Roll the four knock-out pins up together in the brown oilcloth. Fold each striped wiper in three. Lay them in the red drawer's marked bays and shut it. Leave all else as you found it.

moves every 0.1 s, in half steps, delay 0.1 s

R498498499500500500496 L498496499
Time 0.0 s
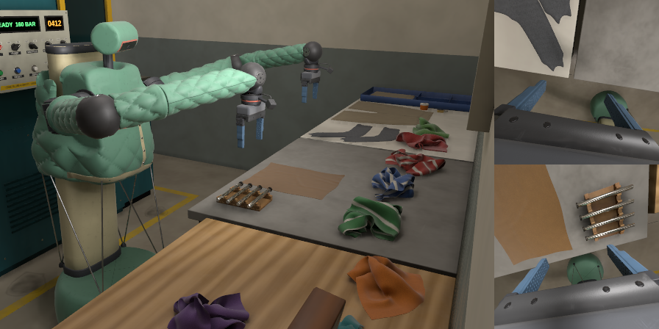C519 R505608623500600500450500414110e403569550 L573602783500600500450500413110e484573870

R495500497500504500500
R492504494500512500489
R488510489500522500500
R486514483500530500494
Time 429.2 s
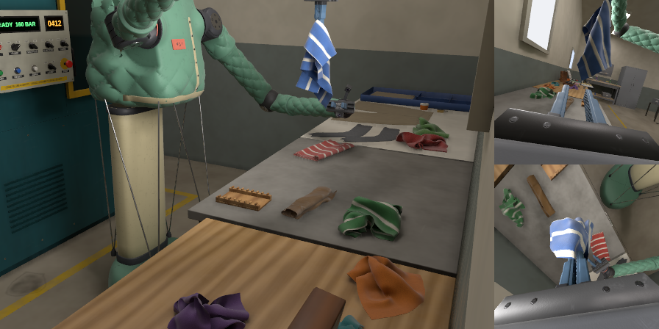C519 R561517665500600500434500575003e460470589 L590590705469474408405500532029e529615855

hold
hold
hold
hold
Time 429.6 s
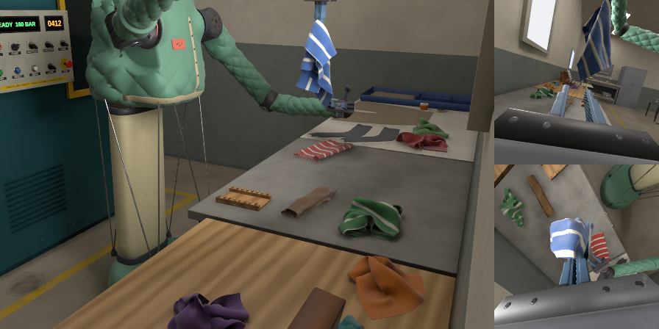C519 R561517665500600500434500575003e460470589 L590590705469474408405500532029e529615855

hold
hold
hold
hold
hold
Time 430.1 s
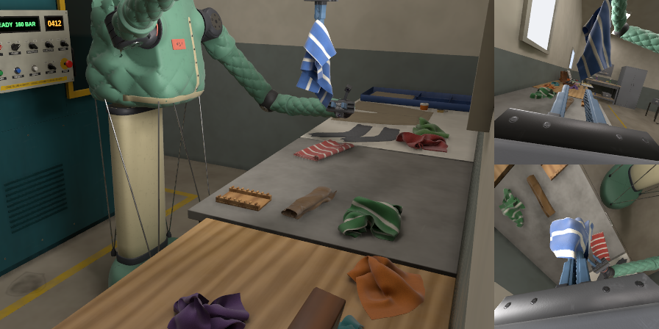C519 R561517665500600500434500575003e460470589 L590590705469474408405500532029e529615855

hold
hold
R496496499500504500500 L496496495e500512479
R496496499500510500500 L495498489e493520471
R498496499500518500500 L491500484498498501500e491526465
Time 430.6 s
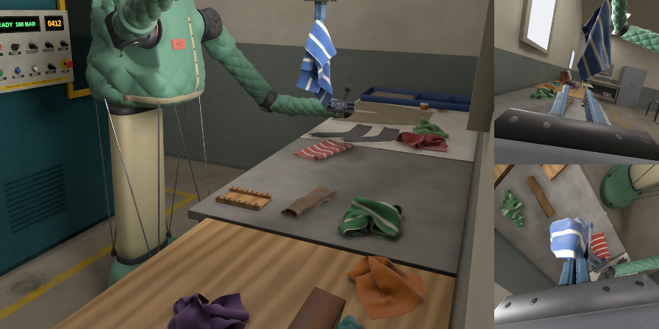C519 R561516665500600500436500577003e460470589 L590591704469474408405500532029e528617853

R498498499500524500500 L492500481e491528463
R496498501500526500500 L491500478e491530459
R496496501500526500500 L491498478498500501500e491528457
R496498499500526500500 L489500478e489528457
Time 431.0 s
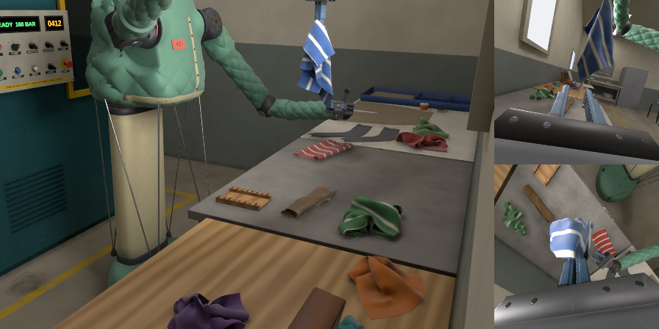C519 R561516665500600500451500587003e460468590 L589591700470473409405500531029e525622847

R496498499500526500500 L492500480498498501500e490528459
R496496499500526500500 L492500480498498501500
R496496499499526498500 L492500480
R496496499499526498500 L492500480498500499500
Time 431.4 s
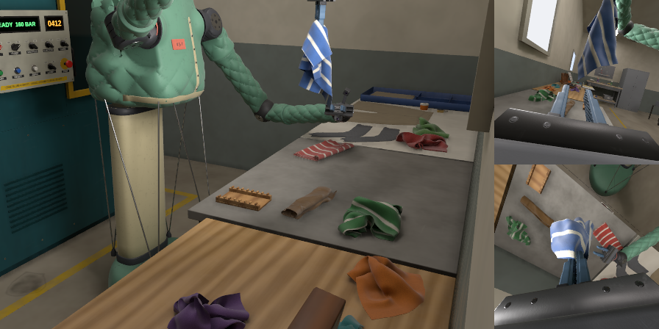C519 R561516665500600500468500595003e459466590 L587592696471471409405500530029e523627842

R496498499500524500500 L492500480496500501500
R498496499500524500500e509494510 L491500478496498501500
R498498499500526500500 L491500478
R496496499500526500500 L490500480
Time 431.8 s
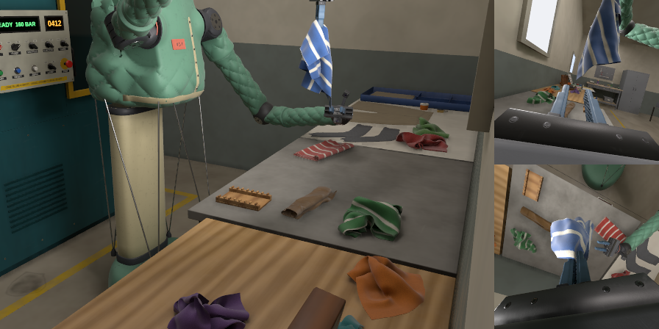C519 R562517665500600500483500599003e459465591 L586592692472469409404500530029e522629839

R496496499500526500500 L490500480498500501500
R496496499500526500500 L492500480
R496498499500526500500 L491500478498498501500e504506474
R496498499500524500500 L492500480
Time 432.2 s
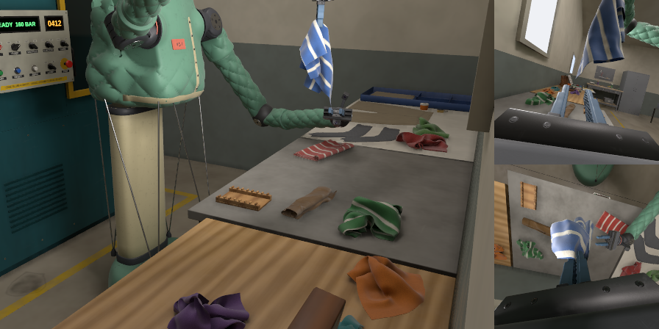C519 R561517665500600500502500600003e458463592 L585593688472468409404500530029e521630835

R496496501500526500500 L492500480498498501500
R498496501499526498500 L492500480
R498496499499524498500 L491500478498500501500
R496496499500520500500 L493498483498500501500
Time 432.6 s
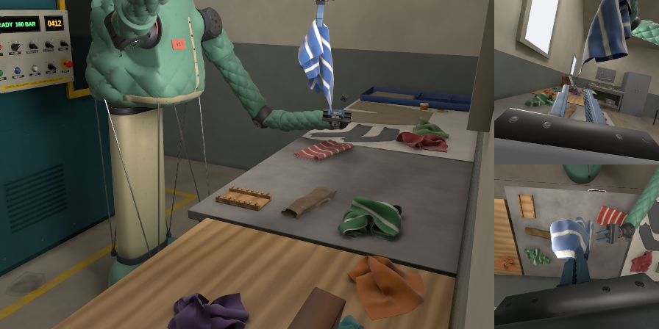C519 R562517665500600500520500598003e458461593 L584594684473467409404500528029e520632832

R496496499500514500500 L495498489
hold
hold
hold
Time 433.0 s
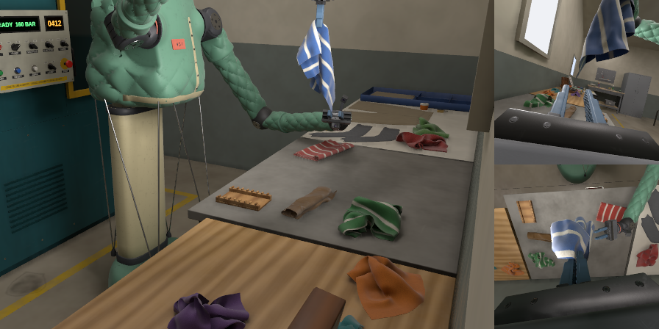C519 R562516665500600500528500596003e457460593 L583594682473466410404500528029e520633829

hold
hold
hold
hold
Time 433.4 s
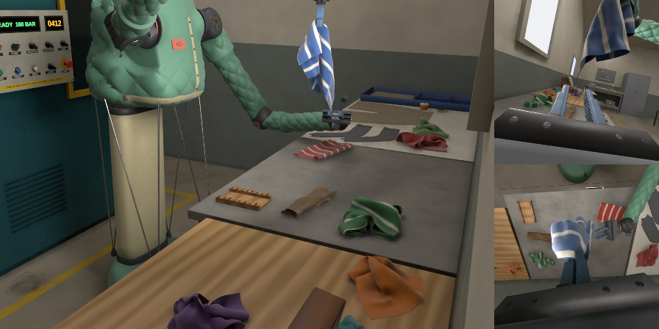C519 R561516665500600500528501596003e457460593 L583594682473466410404500528029e520633829

hold
hold
hold
hold
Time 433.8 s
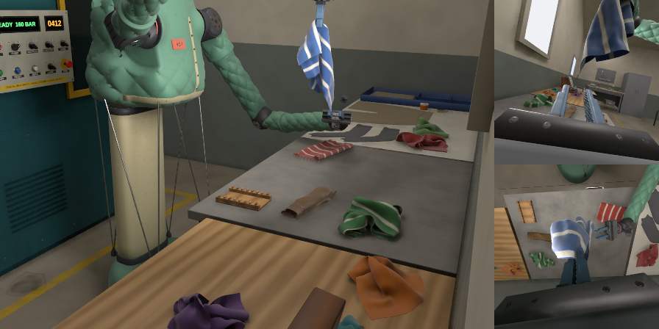C519 R561516665500600500528501596003e457460593 L583594682473466410404500528029e520633829

hold
hold
hold
hold
hold
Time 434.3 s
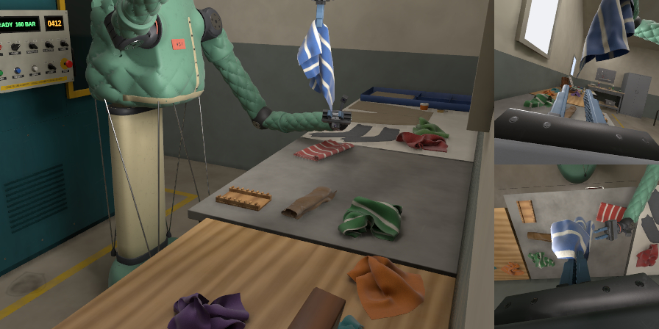C519 R561516665500600500528501596003e457460593 L583594682473466410404500528029e520633829

hold
hold
hold
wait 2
L493494490
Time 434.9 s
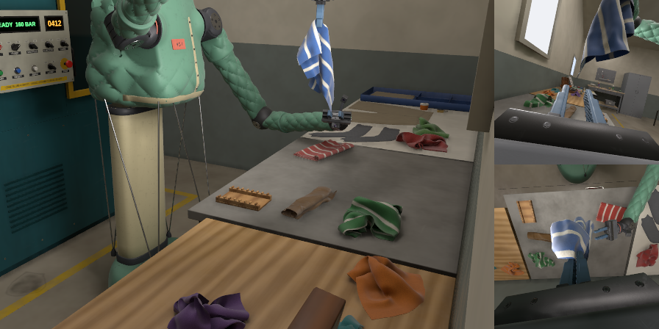C519 R561516665500600500528501596003e457460593 L583594682473466410404500528029e520633829

L489488478
L486484467e514500471
L484482461e515498466
L483482457e514500464
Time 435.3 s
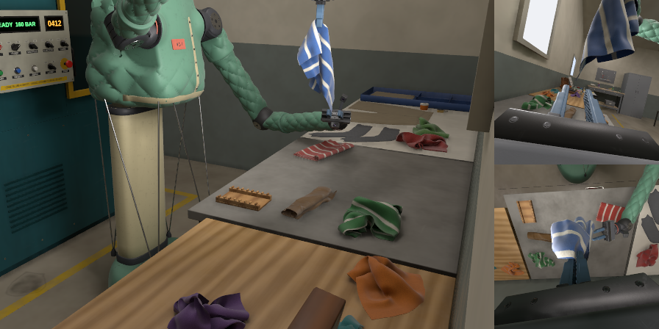C519 R561516665500600500528501596003e457460593 L581592676473466410404499528029e521633826

R496498499 L483480457e515500462
L483480457e515500462
L483480459e514498462
L486484467e510498465
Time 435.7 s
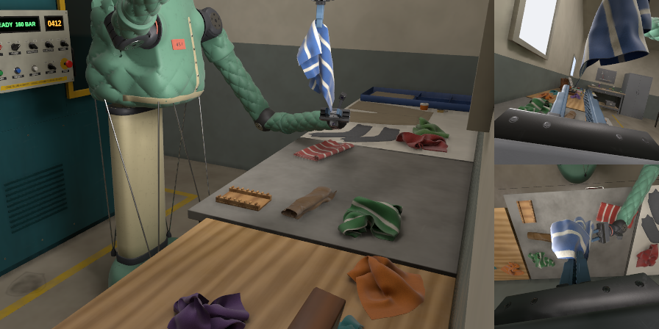C519 R561517665500600499528501596003e457460593 L578588667473466410404499529029e524633820

L488484474e510498470
L489488476e510498472
L489488476e510498472
L490488476e510498472
